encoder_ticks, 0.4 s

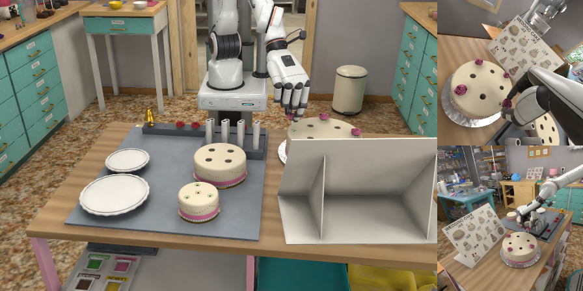R joints -23 6 110 -2 31 -16, 593 263 146, 0 0 -100, 89 46 0, 13, tips 23 43 176, 22 90 178, 9 64 89, -14 61 79, -31 59 73. Torso joints 460. Base. Camera 1763 181 694, -86 -11 -50, -12 99 -2
1783,2119,3305,2023,2399,1862,13,23,43,176,22,90,178,9,64,89,-14,61,79,-31,59,73,460,0,0,2048

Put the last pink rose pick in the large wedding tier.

1779,2131,3300,2020,2391,1872,0,23,52,174,23,80,176,9,64,89,-15,61,79,-30,59,73,460,0,0,2048
